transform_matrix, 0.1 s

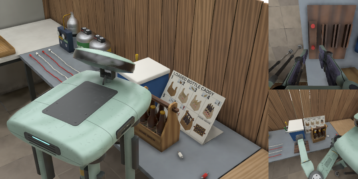R 499 286 102, 0 0 -100, 92 -40 0, 36. Base. Camera -787 -701 1261, 73 44 -53, 52 -85 0
matrix: 0.398 0.917 0.001 0.499 0.917 -0.398 -0.003 0.286 -0.002 0.002 -1.000 0.102; gripper: 0.036
base: 0.000 0.000 0.000

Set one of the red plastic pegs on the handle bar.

matrix: 0.398 0.917 0.001 0.499 0.917 -0.398 -0.003 0.286 -0.002 0.002 -1.000 0.091
